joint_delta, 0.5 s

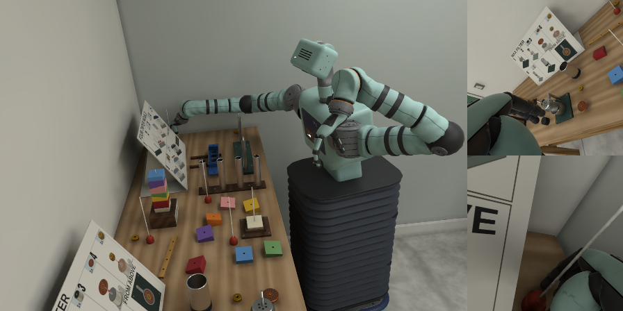R joints 47 64 -21 61 66 -72 79, 626 -569 903, 22 17 -96, 60 -80 0, 21, tips 13 16 105, 12 62 105, 5 37 63. L joints 99 137 -41 132 152 -125 85, 248 419 1222, -9 20 -98, -93 -37 1, 81, tips 13 10 103, 18 -89 104, 3 -90 105. Torso joints 220. Base. Camera 676 1274 1748, -17 -87 -47, -97 24 -9

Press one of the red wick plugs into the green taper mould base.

R499500500500499501500492t500506500i500495501m500500499 B500500500
